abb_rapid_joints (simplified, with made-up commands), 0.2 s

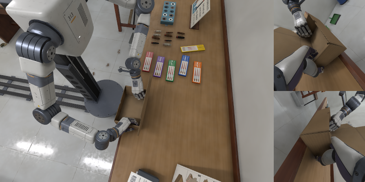R joints -16 30 16 95 88 -65 -123, 435 -352 821, 62 7 -78, 6 99 14, 6, tips 15 34 124, 21 55 125, 4 57 125, -13 58 122, -28 62 109. L joints 73 6 -119 92 27 -35 27, 443 -128 828, 41 6 -91, 0 100 6, 24, tips 15 -28 123, 21 -67 124, 4 -66 124, -12 -64 122, -28 -66 109. Torso joints 783. Base. Camera 518 -500 1676, -11 41 -90, 98 20 -3
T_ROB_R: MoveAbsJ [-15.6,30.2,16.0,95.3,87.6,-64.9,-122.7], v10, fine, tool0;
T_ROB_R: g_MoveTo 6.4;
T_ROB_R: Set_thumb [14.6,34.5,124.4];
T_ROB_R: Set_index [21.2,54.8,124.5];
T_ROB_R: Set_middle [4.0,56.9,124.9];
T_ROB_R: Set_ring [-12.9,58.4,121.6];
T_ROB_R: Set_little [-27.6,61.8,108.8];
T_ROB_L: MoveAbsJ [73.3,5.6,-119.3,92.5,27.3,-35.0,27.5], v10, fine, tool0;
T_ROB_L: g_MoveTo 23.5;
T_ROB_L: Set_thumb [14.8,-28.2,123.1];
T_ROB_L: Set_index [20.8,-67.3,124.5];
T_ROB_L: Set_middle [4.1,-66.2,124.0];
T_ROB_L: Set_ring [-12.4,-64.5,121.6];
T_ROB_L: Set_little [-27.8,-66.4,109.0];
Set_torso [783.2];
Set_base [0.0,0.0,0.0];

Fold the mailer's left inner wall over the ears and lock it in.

T_ROB_R: MoveAbsJ [-15.2,29.0,16.1,93.1,88.8,-64.7,-127.0], v50, fine, tool0;
T_ROB_R: g_MoveTo 0.0;
T_ROB_R: Set_thumb [15.6,42.4,122.4];
T_ROB_R: Set_index [20.9,53.6,123.4];
T_ROB_R: Set_middle [4.1,55.1,124.3];
T_ROB_R: Set_ring [-12.4,57.1,120.7];
T_ROB_R: Set_little [-27.7,61.8,108.8];
T_ROB_L: MoveAbsJ [71.3,7.0,-118.2,91.5,24.9,-32.7,27.5], v40, fine, tool0;
T_ROB_L: g_MoveTo 8.5;
T_ROB_L: Set_thumb [16.9,-47.2,118.1];
T_ROB_L: Set_index [20.8,-57.3,122.5];
T_ROB_L: Set_middle [4.1,-61.2,123.0];
T_ROB_L: Set_ring [-12.5,-64.5,121.6];
Set_torso [782.1];
Set_base [-0.1,0.0,0.0];
